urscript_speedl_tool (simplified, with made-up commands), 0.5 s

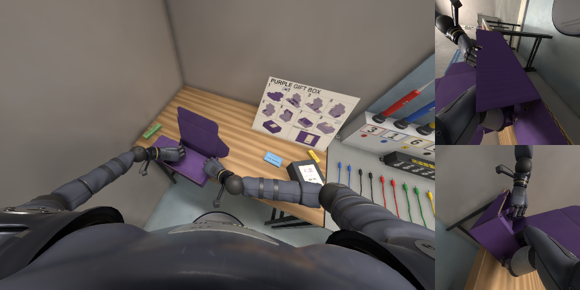R -31 694 275, 1 90 43, -85 -22 48, 9, tips 15 36 123, 21 59 124, 4 61 124, -12 62 121, -27 64 109. L -204 707 383, 26 68 69, -94 0 35, 0, tips 13 -37 123, 17 -50 125, 4 -49 124, -13 -47 122, -28 -49 110. Base. Head 5 59. Camera 723, 0 85 52, 100 0 0

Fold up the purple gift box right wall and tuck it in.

right: speedl(in_tool([0.001, -0.005, -0.002, -0.11, 0.00, 0.04]), a=5)
right: rq_move(255)
right: set_thumb([0.001, 0.013, -0.009])
right: set_index([-0.001, -0.008, -0.003])
right: set_middle([0.001, -0.009, -0.003])
right: set_ring([-0.001, -0.007, -0.001])
right: set_little([0.000, -0.007, 0.000])
left: speedl(in_tool([0.000, 0.000, 0.000, 0.00, 0.00, 0.00]), a=5)
left: rq_move(255)
left: set_thumb([0.000, 0.000, 0.000])
left: set_index([0.000, 0.000, 0.000])
left: set_middle([0.000, 0.000, 0.000])
left: set_ring([0.000, 0.000, 0.000])
left: set_little([0.000, 0.000, 0.000])
set_base([0.000, 0.000, 0.000])
set_head([0.00, 0.00])
